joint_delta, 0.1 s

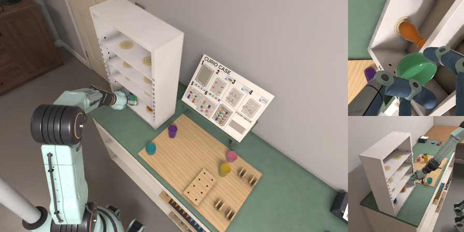R joints -28 15 112 112 -32 -82, 532 165 207, 63 -17 -76, 73 -21 65, 50, tips 0 28 102, 31 17 146, -32 16 146. Torso joints 264. Base. Camera 6 -301 1071, 54 21 -82, 45 -89 7

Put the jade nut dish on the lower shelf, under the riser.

R513514490463509526485t500500499i491499498m509499498 B500500500
